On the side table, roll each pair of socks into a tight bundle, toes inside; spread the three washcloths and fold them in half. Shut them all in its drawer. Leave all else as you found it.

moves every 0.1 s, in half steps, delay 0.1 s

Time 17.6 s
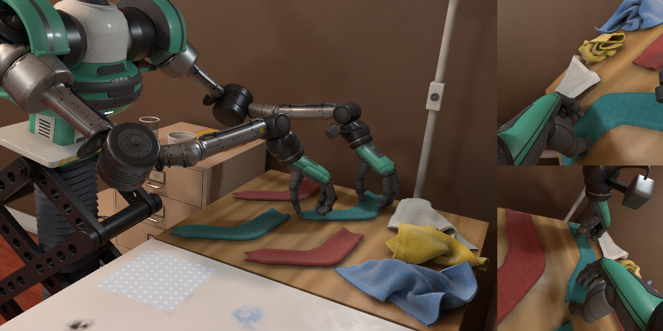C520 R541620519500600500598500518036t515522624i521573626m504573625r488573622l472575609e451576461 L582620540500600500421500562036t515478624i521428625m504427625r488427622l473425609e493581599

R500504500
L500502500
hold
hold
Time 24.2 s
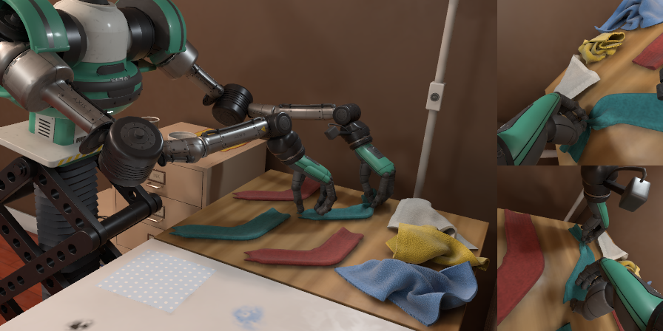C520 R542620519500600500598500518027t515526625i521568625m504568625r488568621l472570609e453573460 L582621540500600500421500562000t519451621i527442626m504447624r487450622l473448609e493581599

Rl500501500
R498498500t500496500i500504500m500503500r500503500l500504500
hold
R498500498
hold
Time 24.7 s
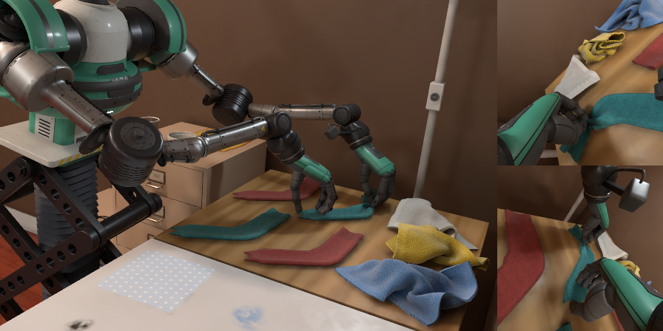C520 R542620520500600500598500518034t514522625i521572626m503572625r488572621l472574609e453573460 L582621540500600500421500562000t519451621i527442626m504447624r487450622l473448609e493581599

hold
R500502502
R500506502
R500506500
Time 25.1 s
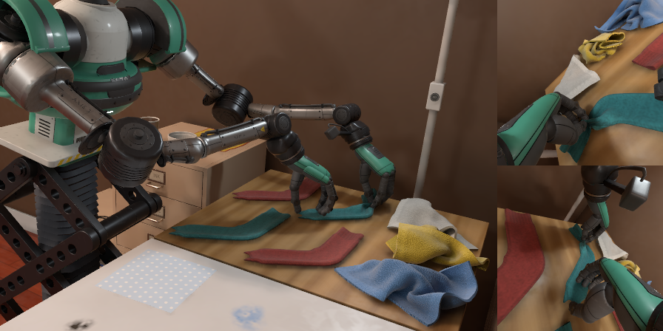C520 R541620519500600500598500518036t514521625i521573626m503572625r488573621l472575609e452573460 L582621540500600500421500562000t519451621i527442626m504447624r487450622l473448609e493581599

R500506500
R500506500
R498504500
R498502500
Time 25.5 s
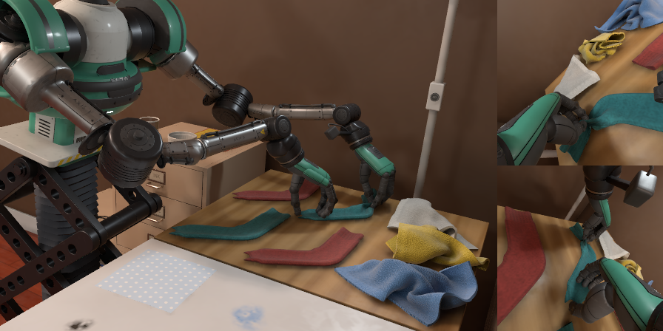C520 R541622519500600500598500518036t514521625i521573626m503572625r488573621l472575609e452574460 L582621540500600500421500562000t519451621i527442626m504447624r487450622l473448609e493581599

hold
Ri500499500
Rm501500500
R500502500
hold
R500504500
R500506500
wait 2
R498506498501500496500t501500500
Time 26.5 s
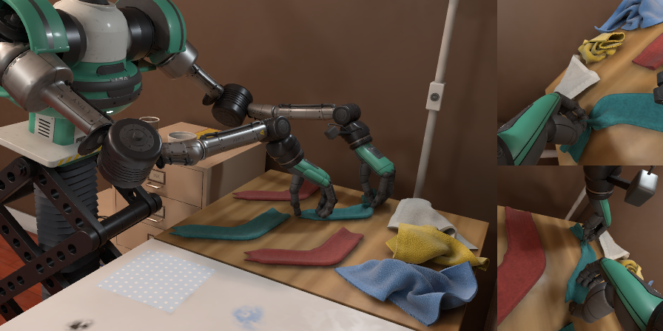C520 R541622520501600500598499518036t514521625i521572625m504572625r488573621l472575609e452574460 L582621540500600500421500562000t519451621i527442626m504447624r487450622l473448609e493581599

R496506499502500491500t501502500i500499500m500499501r500498500l500498500
R498508498501500494500t501506499i500498500m500499500r500494500l500494500
R500508500501500496500t501511498i500495499m500498499l500494500
R502508500t502520495i500490498m500495498r500496500
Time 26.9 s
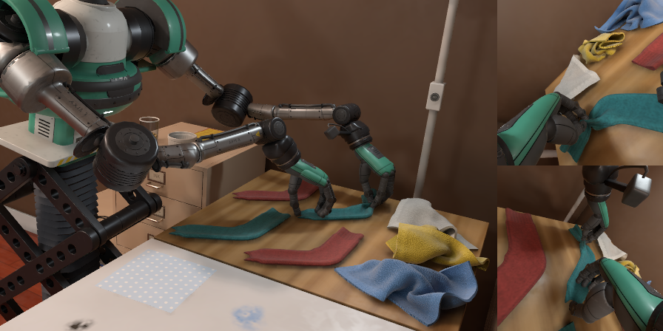C520 R541622520505600501598495518034t514522624i521570625m504571625r488569621l472571609e451575459 L582621540500600500421500562000t519451621i527442626m504447624r487450622l473448609e493581599

R502508500500500498500t503522494i500489497m500495498r500498500l500498500
Rt503526490i500486496m500492498r500498500l500498500
R500502500500500498500t503521491i499487496m500492498r500497500l500497500
Rt501513495m500494499r500496500l500496500
